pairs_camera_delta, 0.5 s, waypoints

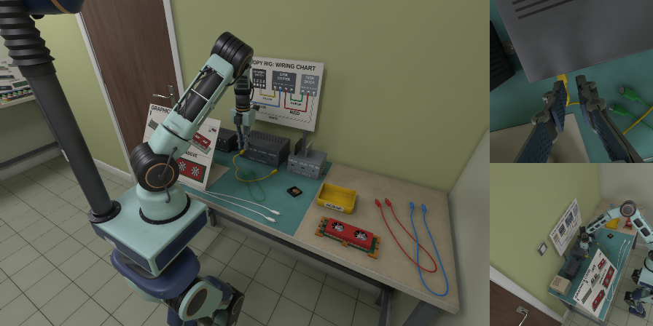R -7 -87 1174, 1 81 59, 84 31 -44, 17. Base. Camera 1527, -2 -83 -56

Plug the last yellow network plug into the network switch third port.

position x=+164 y=+71 z=-89 rotation rx=+14.7 ry=+7.3 rz=+24.7 | base forward=+0 left=+0 turn_left=+0.0
